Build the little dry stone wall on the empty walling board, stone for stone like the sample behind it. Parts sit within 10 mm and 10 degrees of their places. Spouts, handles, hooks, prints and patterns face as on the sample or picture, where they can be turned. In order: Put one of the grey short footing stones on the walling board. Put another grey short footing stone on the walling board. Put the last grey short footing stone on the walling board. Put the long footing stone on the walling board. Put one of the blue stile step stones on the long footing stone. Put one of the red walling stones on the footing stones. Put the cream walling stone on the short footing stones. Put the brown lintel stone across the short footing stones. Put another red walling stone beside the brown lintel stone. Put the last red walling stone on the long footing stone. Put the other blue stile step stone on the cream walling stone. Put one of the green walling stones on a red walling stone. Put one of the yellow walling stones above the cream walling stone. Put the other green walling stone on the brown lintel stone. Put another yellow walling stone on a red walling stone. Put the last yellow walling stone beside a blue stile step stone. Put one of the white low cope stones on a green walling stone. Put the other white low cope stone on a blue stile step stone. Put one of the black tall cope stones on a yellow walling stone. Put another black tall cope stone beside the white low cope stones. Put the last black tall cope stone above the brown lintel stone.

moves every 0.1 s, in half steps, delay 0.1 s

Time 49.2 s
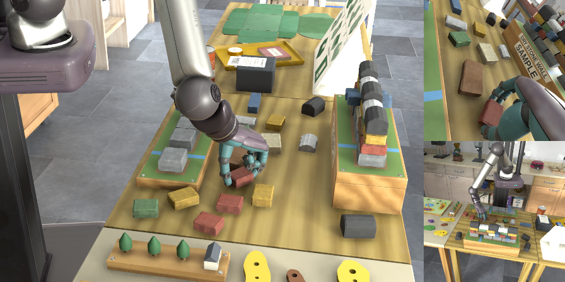C530 R515651482500600500582500558040t515517624i524572625m506572625r490540564l479539557e473524506

R471434559500530500500r500500497
R461442580500540500500m499483494l500500498
R454452592500544500500r500500497l500500498
R450460597500546500500
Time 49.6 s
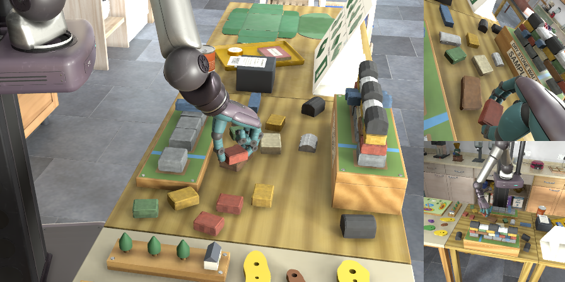C530 R510641491500600500590500544040t515517624i524572625m506572625r491540561l479539554e465512515

R447468600500546500500t503532491r500500497l500501498
R446474601500546500500
R445478603502546501500
R445482603502546501500r499501499l500501499
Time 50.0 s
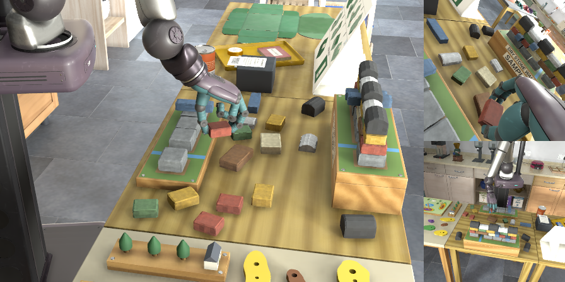C530 R502636506501600500598499519040t515517624i524572625m506572625r491540558l479540552e455502526

R445486603502548501500
R448492595500544500500
R452496585500540500500r500501499l500501499
R462498567500532500500
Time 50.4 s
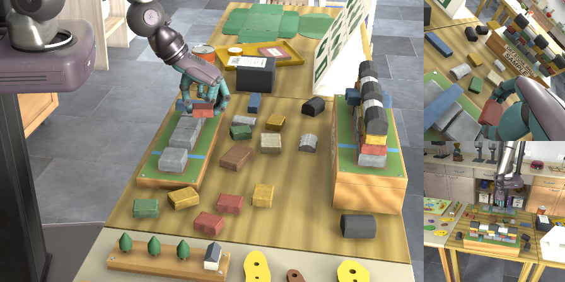C530 R494634523500600500600500494040t515517624i524572625m506572625r490541557l478541551e448498541

R470500551500522500500
R480500533500514500500r500502499
hold
hold
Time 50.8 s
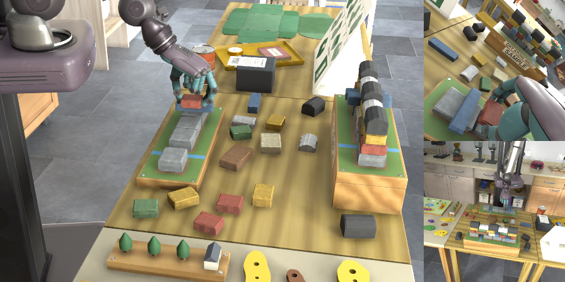C530 R489634531500600500598500482040t515517624i524572625m506572625r490543556l478542551e446498550

hold
hold
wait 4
R500500497
hold
